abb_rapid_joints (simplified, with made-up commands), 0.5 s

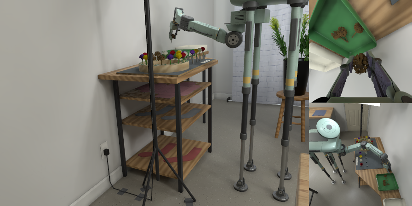R joints -9 110 83 66 -93 -73 -23, 872 -353 1039, 43 -34 -83, 61 79 0, 31. Torso joints 607. Base. Camera -249 1802 1130, 51 -81 -28, -85 -52 -6
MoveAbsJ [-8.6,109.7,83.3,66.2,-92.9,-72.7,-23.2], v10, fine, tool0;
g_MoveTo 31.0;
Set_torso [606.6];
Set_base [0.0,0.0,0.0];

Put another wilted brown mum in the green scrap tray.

MoveAbsJ [4.8,104.8,90.4,56.3,-84.5,-64.0,-29.7], v300, fine, tool0;
g_MoveTo 29.1;
Set_torso [605.5];
